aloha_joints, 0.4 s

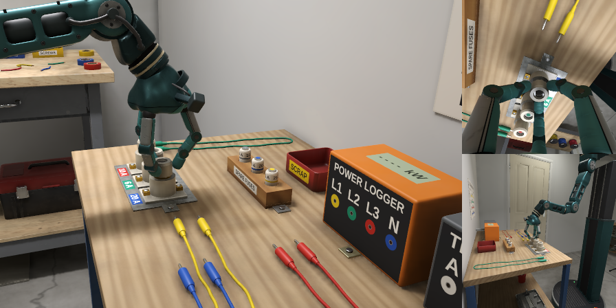R joints -17 14 84 -10 -60 -165, 518 115 64, 0 0 -100, -100 -7 0, 32, tips 0 -24 151, 21 12 153, -21 12 152. Torso joints 826. Base. Camera 505 -589 347, 17 92 -36, 98 -17 3
[-0.293, 0.253, 1.473, -0.171, -1.043, -2.880, 0.21, 0.000, -0.024, 0.151, 0.021, 0.012, 0.153, -0.021, 0.012, 0.152, 0.826, 0.000, 0.000, 0.000]

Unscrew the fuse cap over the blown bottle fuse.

[-0.294, 0.251, 1.476, -0.171, -1.047, -2.880, 0.29, 0.000, -0.029, 0.152, 0.025, 0.015, 0.152, -0.026, 0.015, 0.153, 0.825, 0.000, 0.000, 0.000]
